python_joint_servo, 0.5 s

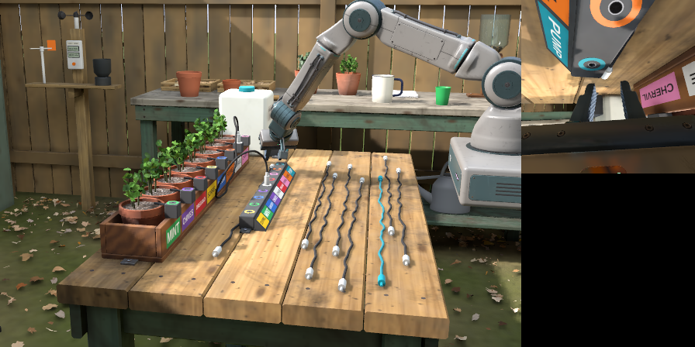R joints 11 62 -6 84 -82 30 -53, 683 -297 50, 28 -65 -70, 92 40 -1, 32. Torso joints 600. Base. Camera 325 1576 487, 20 -95 -25, -98 -21 1
arm.servo_j([0.192, 1.084, -0.108, 1.466, -1.434, 0.525, -0.930])
arm.gripper.move(0.032)
torso.move(0.600)
base.move(0.000, 0.000, 0.000)

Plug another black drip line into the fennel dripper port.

arm.servo_j([0.225, 1.187, -0.115, 1.352, -1.432, 0.502, -0.950])
